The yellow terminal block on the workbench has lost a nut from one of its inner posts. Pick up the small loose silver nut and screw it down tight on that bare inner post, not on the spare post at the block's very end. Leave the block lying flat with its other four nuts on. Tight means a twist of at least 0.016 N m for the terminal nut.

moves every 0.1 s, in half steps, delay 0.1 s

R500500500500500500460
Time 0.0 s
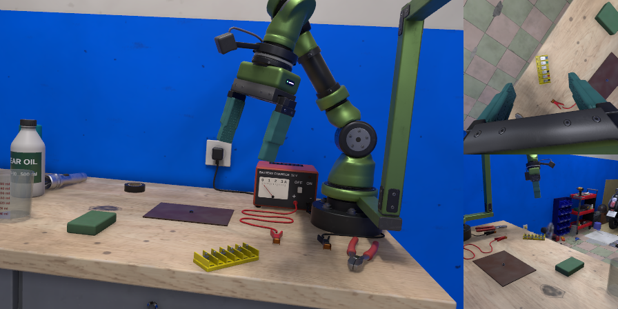C506 R506516397476597502438483577094e531448472

R496504513500508500460
R489510535500520500460
R479516560498536501500
R471522583498552501500
R467528598498560501460e519494549
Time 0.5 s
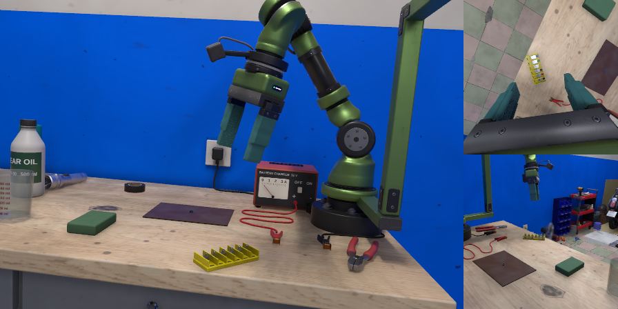C506 R503519406476597506455484588073e533447476

R466532601499562503469e518496547
R467534598500562504500e518496540
R467534598499560507500e519496533
R467536598500560509500e517496529
R467538598501560511500e512500523
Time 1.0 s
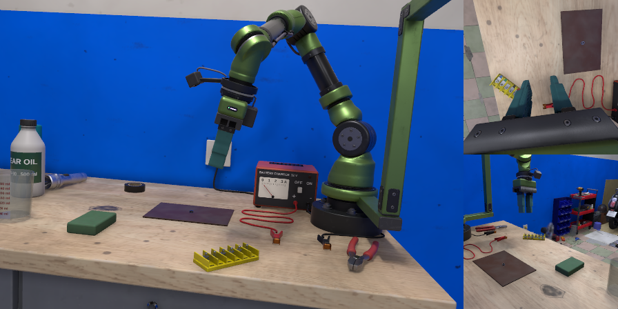C506 R494528433479596517511485598034e538445488

R468542595501560511500
R469544593500560513500
R471548592501560515500
R468550591501560515500
R471556587501558515500e474522520
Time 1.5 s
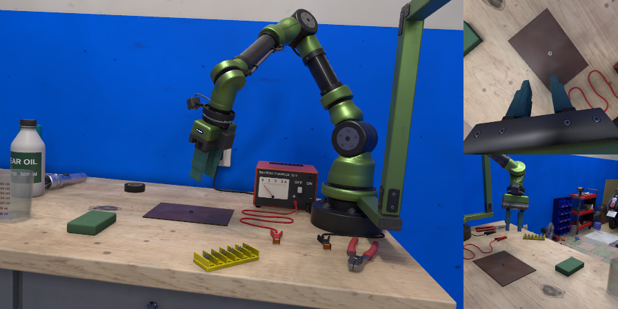C506 R486540459481594529563489577034e540446493

R472562582503558519500e466528522
R477558568502550517500
R483546549501538515500
R491528530501524511500
hold
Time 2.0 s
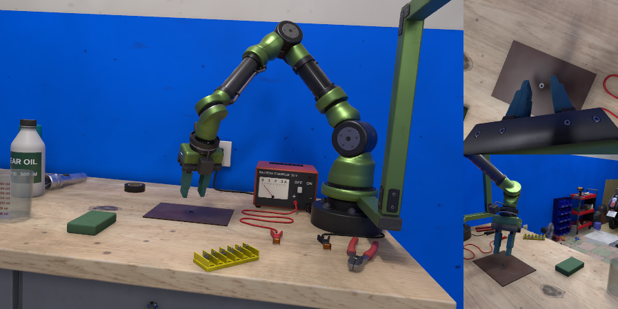C506 R480554477483591538591499541034e532452498

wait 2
R500500500
R500502500500500500485
R497514499
R496526497
R497530499500498500500
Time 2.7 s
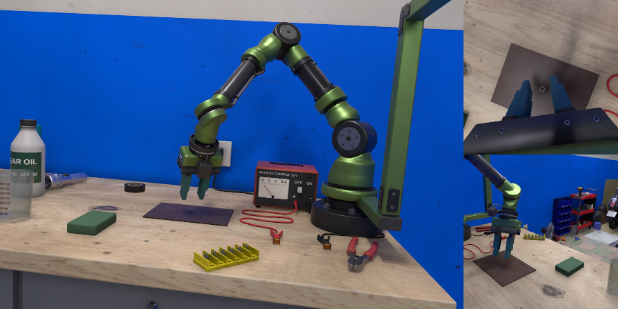C506 R479556478483591539592500539032e530454498

R499526498
R500520500
R500514500
R500508500
R500504500500500500488
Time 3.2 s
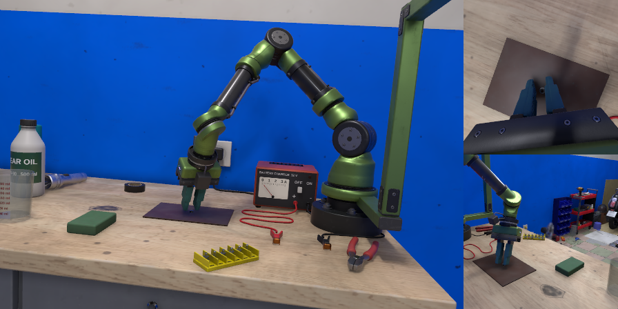C506 R479562478483591539592500540019e526457498

hold
hold
hold
hold
hold
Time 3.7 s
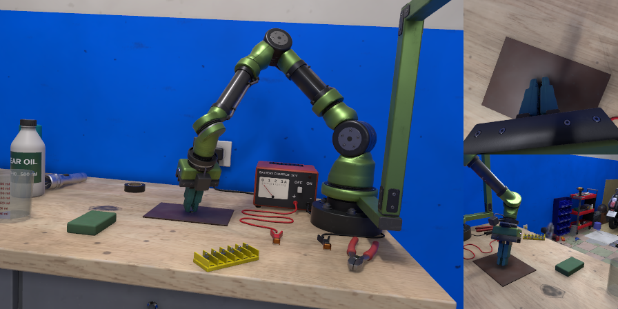C506 R479563478483591539592500540008e526457498

R500500500500500500497
hold
hold
R503484487500494500500
R507466469500486500500e516482492
R513462442500478500500e513480482
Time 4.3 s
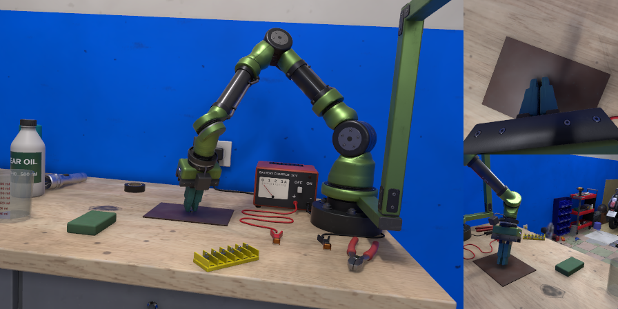C506 R479562477482591538591500542007e527457498

R518468417500472500500e504484469
R521474401500470500500e497488459
R521482397500470500500e489494456
R521488397499470498500e483500455
R522492399499468498500e481504454
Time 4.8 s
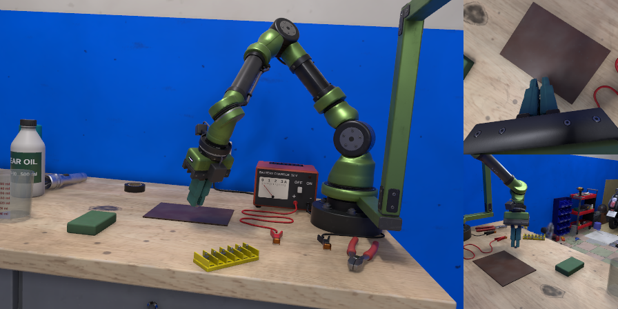C506 R484554455473590533578500563007e527453489

R523494396500468500500e479508450
R523496396500470500500e479512446
R523498396500470500500e480514443
R523502396500470500500e479518441
R523506396500470500500e480522439
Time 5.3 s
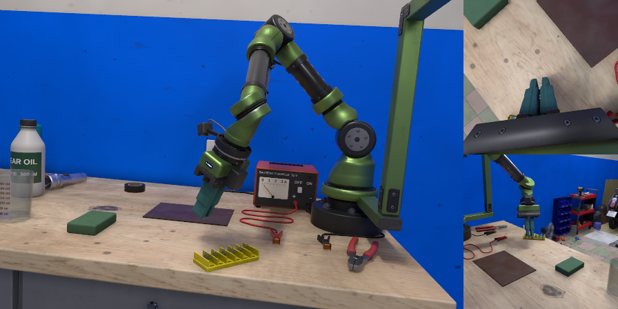C506 R490552426465591524557500582007e522455475

R521510401500470500500
R518514421497476499500
R513516446497482499500
R506510472
hold
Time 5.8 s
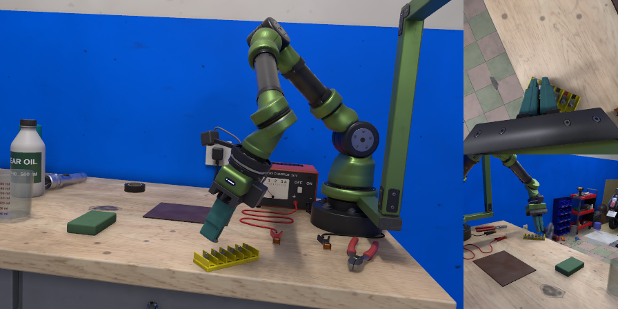C506 R495555404461591515535500594007e518461460

R500500500500500500500
hold
hold
R498506501
R498514501
R498514501
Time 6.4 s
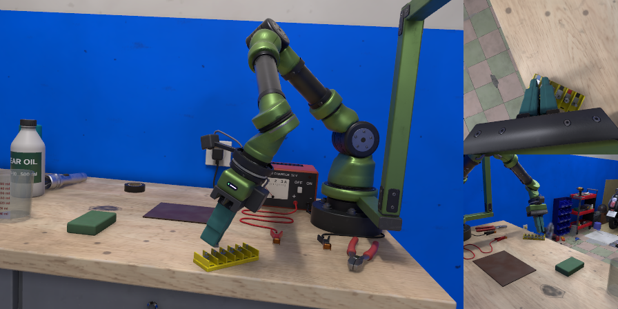C506 R495556402461591515534500594007e517461459

R500508500
R500504500
R500504500
R500506500
hold
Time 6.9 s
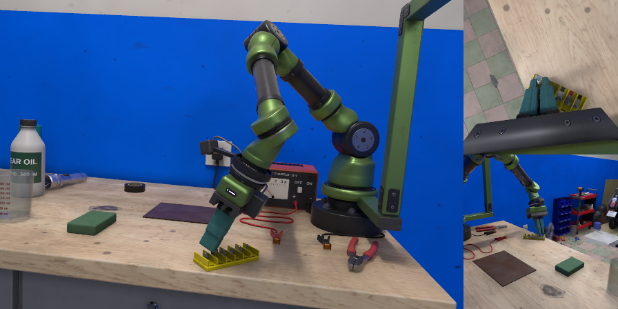C506 R494558403461591515534500594007e517463459

R500506500
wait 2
R501506502500518500500
R502504504500538500500e493516481
R503506505500560500500e491522473
R505506506500578500500e490526467
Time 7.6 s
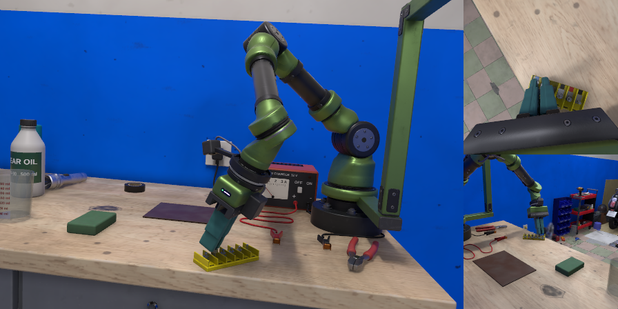C506 R495558403464591522551500586007e516464457

R508506507500586500500e491528469
R507506505500588500500e489528474
R509506504500588500500e486528482
R509506504498586501500e486528489
R508506503498586501500e483528498
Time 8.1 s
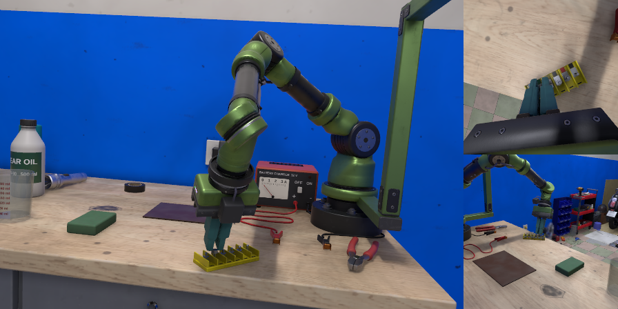C506 R497558404490591541597500524007e514470449

R510506502500586500500e482528505
R509506500500588500500
R508506498500588500500
R508506498500586500500
R507506496500586500500e479520538
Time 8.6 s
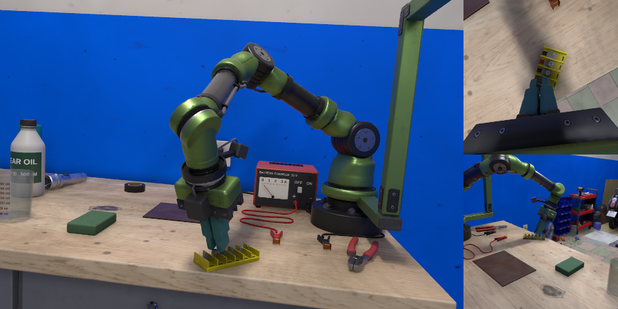C506 R499558404522591536585500447007e509476451

R504506495500588500500
R504506495500588500500
R503506494500586500500
R503506494500586500500e490506559
R501506493500588500500e493502565
